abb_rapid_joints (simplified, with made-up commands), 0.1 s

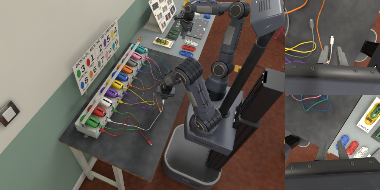R joints 19 6 -6 95 -14 69 -58, 386 -418 237, 7 5 -100, 59 -81 0, 26. L joints -28 31 -4 127 -16 22 -36, 340 37 72, 6 -22 -97, -96 -27 0, 22. Torso joints 498. Base. Camera 152 875 1187, 23 -57 -79, -91 -40 2
T_ROB_R: MoveAbsJ [18.7,5.7,-6.4,95.4,-14.0,68.5,-57.9], v10, fine, tool0;
T_ROB_R: g_MoveTo 26.0;
T_ROB_L: MoveAbsJ [-28.4,31.3,-4.3,126.9,-15.7,22.4,-35.6], v10, fine, tool0;
T_ROB_L: g_MoveTo 22.0;
Set_torso [498.0];
Set_base [0.0,0.0,0.0];

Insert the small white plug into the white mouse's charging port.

T_ROB_L: MoveAbsJ [-28.4,31.9,-4.5,127.2,-15.9,21.5,-35.4], v40, fine, tool0;
